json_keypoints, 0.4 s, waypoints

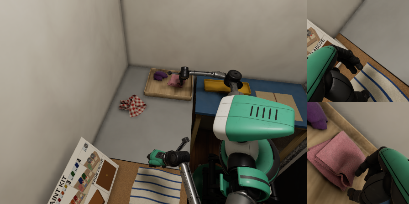R 426 -585 863, -5 -7 -100, 7 -100 6, 15, tips 15 26 125, 15 68 125, 7 44 74, -10 40 66, -21 39 59. L 478 146 950, 0 -1 -100, -94 34 -1, 40, tips 14 -19 125, 23 -74 125, 6 -74 125, -10 -40 66, -21 -39 60. Base. Camera 415 575 1861, 14 -67 -73, -98 -20 0
{"right": {"points": [432.7, -576.7, 982.9, 425.1, -567.6, 862.3, 427.5, -602.1, 864.5], "thumb": [14.9, 26.2, 124.7], "index": [14.9, 68.0, 125.4], "middle": [6.5, 43.5, 74.5], "ring": [-9.8, 39.9, 65.7], "little": [-21.2, 38.8, 59.2]}, "left": {"points": [477.4, 146.2, 1069.6, 449.7, 155.7, 949.5, 506.0, 135.3, 949.8], "thumb": [14.4, -19.2, 124.7], "index": [23.4, -74.0, 125.0], "middle": [6.1, -74.3, 125.4], "ring": [-9.8, -40.1, 66.0], "little": [-21.2, -38.9, 59.6]}, "base": [0.0, 0.0, 0.000]}

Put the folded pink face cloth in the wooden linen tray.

{"right": {"points": [433.6, -583.9, 987.8, 423.8, -575.7, 867.3, 441.6, -605.3, 868.8], "thumb": [14.8, 26.3, 124.7], "index": [14.7, 67.5, 125.3], "middle": [5.7, 43.4, 74.6], "ring": [-9.8, 39.9, 65.9], "little": [-21.0, 38.8, 59.2]}, "left": {"points": [477.6, 146.1, 1069.5, 449.7, 155.8, 949.3, 506.3, 135.2, 949.6], "thumb": [14.6, -19.0, 124.8], "index": [23.4, -74.1, 125.5], "middle": [6.1, -74.5, 125.5], "ring": [-9.9, -40.1, 66.1], "little": [-20.9, -38.9, 59.7]}, "base": [0.1, 0.0, 0.000]}
